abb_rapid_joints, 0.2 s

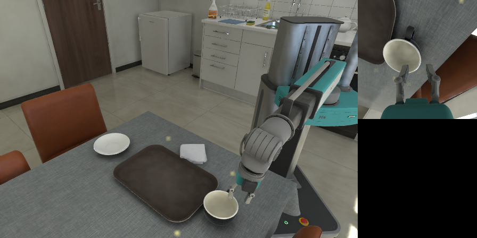R joints 45 81 81 -7 -86 -29, 500 -477 102, -4 -14 -99, 26 95 -14, 36. Torso joints 546. Camera 951 -692 655, -85 7 -53, 7 100 1
MoveAbsJ [44.6,80.8,80.9,-7.1,-86.1,-28.9], vmax, fine, tool0;
g_MoveTo 35.8;
Set_torso [545.7];

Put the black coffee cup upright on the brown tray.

Set_torso [540.3];
